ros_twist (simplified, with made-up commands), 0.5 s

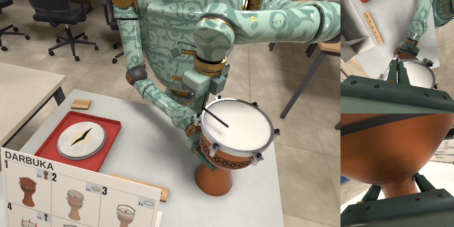R 486 221 129, 63 77 -10, 77 -63 0, 82. L 485 113 345, -1 0 -100, -82 57 1, 4. Base. Camera 895 109 732, -68 -12 -72, -23 97 5

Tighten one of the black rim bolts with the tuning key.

right_twist: {linear: {x: 0.000, y: 0.000, z: 0.000}, angular: {x: 0.00, y: 0.00, z: 0.00}}
right_gripper: {position: 0.072}
left_twist: {linear: {x: 0.000, y: 0.000, z: 0.004}, angular: {x: 0.00, y: 0.00, z: 0.35}}
left_gripper: {position: 0.000}
cmd_vel: {linear: {x: 0.000, y: 0.000}, angular: {z: 0.000}}
